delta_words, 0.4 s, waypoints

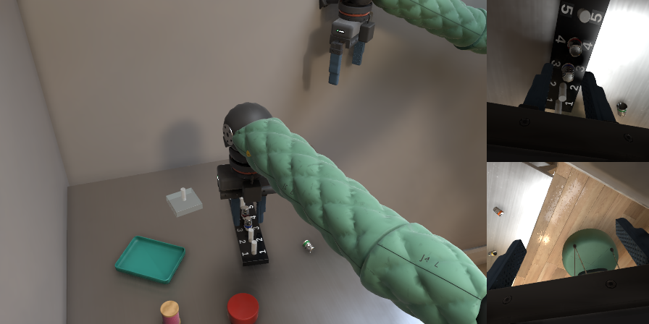R 233 480 982, 0 100 0, 58 0 82, 110. L 11 651 679, 0 100 0, 99 0 17, 36. Camera 697, 0 60 80, 100 0 0

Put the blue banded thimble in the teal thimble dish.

R right 0 tipaway 0 L right 0 tipaway 0 close 27
